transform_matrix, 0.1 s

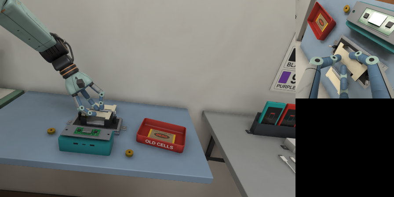R 537 -210 923, -9 -59 -80, -3 81 -59, 27, tips 0 -18 144, 21 8 146, -22 9 146. Camera -53 -348 1275, 90 -7 -44, -2 -99 12
matrix: -0.996 -0.030 -0.089 0.537 0.028 0.808 -0.588 -0.210 0.089 -0.588 -0.804 0.923; gripper: 0.027; thumb: 0.000 -0.018 0.144; index: 0.021 0.008 0.146; middle: -0.022 0.009 0.146

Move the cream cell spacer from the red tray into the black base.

matrix: -0.995 -0.033 -0.093 0.537 0.031 0.792 -0.610 -0.211 0.093 -0.610 -0.787 0.920; gripper: 0.012; index: 0.013 0.007 0.143; middle: -0.014 0.008 0.143
